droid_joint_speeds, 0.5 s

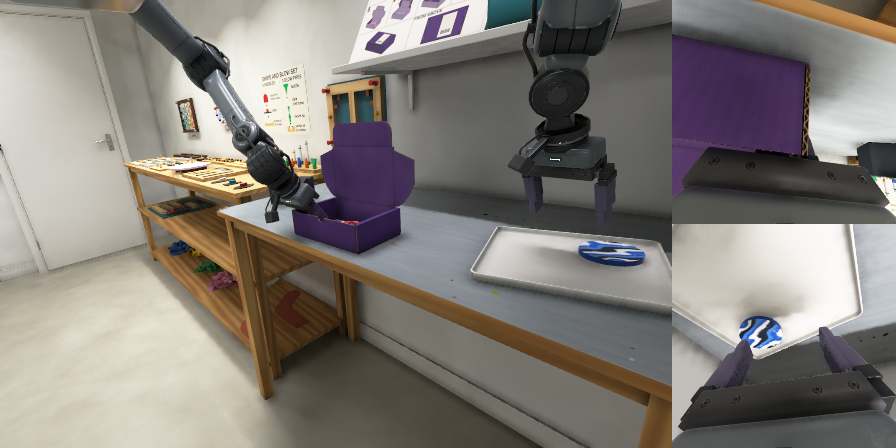R joints 63 55 -101 76 -36 -16 113, 545 -429 889, 34 -4 -94, 12 99 0, 94. L joints 53 22 -124 93 -1 -69 124, 402 85 822, 64 3 -77, -4 100 0, 14. Torso joints 664. Base. Camera -108 -612 1083, 60 74 -31, 76 -65 -9

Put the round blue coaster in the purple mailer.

[-0.07, -0.29, 0.03, -0.81, 0.06, 0.43, -0.27, 0.00, 0.00, 0.00, 0.00, 0.00, 0.00, 0.00, 0.00, 0.88, 0.001, 0.000, 0.000, 0.000]
